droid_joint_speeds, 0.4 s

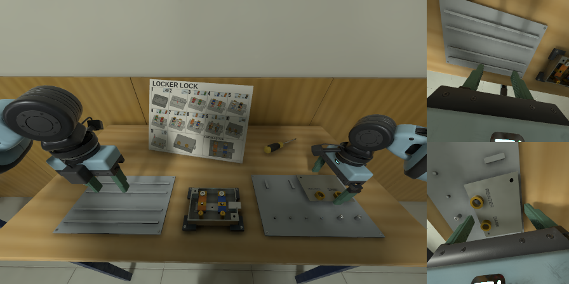R joints 126 67 -102 107 91 -84 -49, 478 -370 39, 0 0 -100, 100 0 0, 110. L joints 127 60 -85 125 100 -97 65, 411 261 125, 0 0 -100, 0 -100 0, 60. Torso joints 382. Base. Head 0 40. Camera 208 0 444, 77 0 -64, 0 -100 0

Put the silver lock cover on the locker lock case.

[-0.04, 0.00, -0.01, 0.00, -0.03, 0.04, 0.00, 0.00, 0.00, 0.00, 0.00, 0.00, 0.00, 0.00, 0.00, 0.46, 0.000, 0.000, 0.000, 0.000, 0.00, 0.00]
